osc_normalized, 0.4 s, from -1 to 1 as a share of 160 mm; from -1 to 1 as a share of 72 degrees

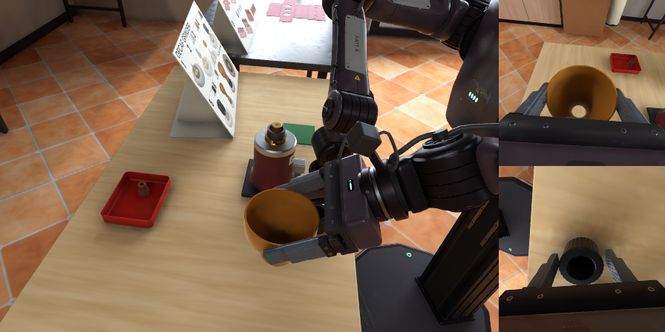R 453 24 22, 0 0 -100, 100 5 0, 72. L 604 230 284, 79 -25 -56, -29 -96 0, 94. Base. Camera 693 513 641, -12 -74 -67, -99 15 2

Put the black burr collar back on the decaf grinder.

[-0.003, -0.003, 0.002, 0.000, 0.000, 0.000, 0.11, 0.000, 0.000, 0.000, 0.000, 0.000, 0.000, -0.61, 0.000, 0.000, 0.000]
